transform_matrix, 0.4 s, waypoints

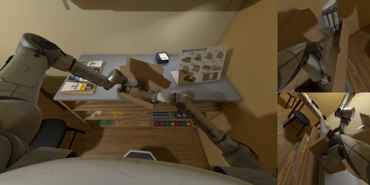R 527 -93 856, 29 20 -93, 14 96 25, 4, tips 18 46 131, 24 67 135, 6 65 136, -11 64 131. L 607 89 865, 11 3 -99, -35 94 -1, 79, tips 11 -4 134, 24 -99 135, 6 -99 135, -12 -99 131. Base. Head 5 53. Camera 130 6 1491, 60 5 -80, 9 -100 0
right matrix: -0.946 0.136 0.294 0.527 0.201 0.959 0.201 -0.093 -0.254 0.250 -0.934 0.856; gripper: 0.004; thumb: 0.018 0.046 0.131; index: 0.024 0.067 0.135; middle: 0.006 0.065 0.136; ring: -0.011 0.064 0.131
left matrix: -0.928 -0.354 0.115 0.607 -0.353 0.935 0.028 0.089 -0.117 -0.014 -0.993 0.865; gripper: 0.079; thumb: 0.011 -0.004 0.134; index: 0.024 -0.099 0.135; middle: 0.006 -0.099 0.135; ring: -0.012 -0.099 0.131
base: 0.000 0.000 0.000
head: 0.089 0.921

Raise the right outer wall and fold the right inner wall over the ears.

right matrix: -0.957 0.078 0.278 0.542 0.142 0.966 0.217 -0.096 -0.252 0.247 -0.936 0.856; gripper: 0.000; thumb: 0.018 0.062 0.124; index: 0.023 0.056 0.131; middle: 0.006 0.056 0.132; ring: -0.011 0.062 0.130
left matrix: -0.962 -0.249 0.116 0.609 -0.249 0.968 0.015 0.089 -0.116 -0.014 -0.993 0.869; thumb: 0.011 -0.003 0.134; index: 0.024 -0.098 0.135; middle: 0.006 -0.098 0.135; ring: -0.012 -0.100 0.131
head: 0.091 0.920
